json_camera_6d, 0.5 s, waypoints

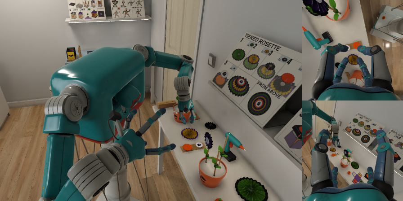R 3 79 590, 60 -35 72, 73 62 -30, 126, tips 0 -73 123, 72 0 123, 0 72 123, -72 0 123. L 198 106 1138, 21 90 39, -76 40 -52, 35, tips 0 24 123, 24 0 123, 0 -24 123, -24 0 123. Base. Camera 953, 1 -85 -52
{"right": {"position": [0.003, 0.079, 0.590], "rotation": [0.343, -0.699, -0.628, 0.725, 0.621, -0.296], "gripper": 0.126, "thumb": [0.000, -0.073, 0.123], "index": [0.072, 0.000, 0.123], "middle": [0.000, 0.072, 0.123], "ring": [-0.072, 0.000, 0.123]}, "left": {"position": [0.198, 0.106, 1.138], "rotation": [0.621, 0.186, -0.761, -0.755, 0.400, -0.519], "gripper": 0.035, "thumb": [0.000, 0.024, 0.123], "index": [0.024, 0.000, 0.123], "middle": [0.000, -0.024, 0.123], "ring": [-0.024, 0.000, 0.123]}, "base": [0.000, 0.000, 0.000]}

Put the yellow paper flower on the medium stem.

{"right": {"position": [0.003, 0.079, 0.589], "rotation": [0.342, -0.699, -0.628, 0.725, 0.621, -0.297], "gripper": 0.126, "thumb": [0.000, -0.073, 0.123], "index": [0.072, 0.000, 0.123], "middle": [0.000, 0.072, 0.123], "ring": [-0.072, 0.000, 0.123]}, "left": {"position": [0.290, 0.040, 1.287], "rotation": [0.640, 0.153, -0.753, -0.736, 0.402, -0.544], "gripper": 0.034, "thumb": [0.000, 0.024, 0.123], "index": [0.024, 0.000, 0.123], "middle": [0.000, -0.024, 0.123], "ring": [-0.024, 0.000, 0.123]}, "base": [0.000, 0.000, 0.000]}
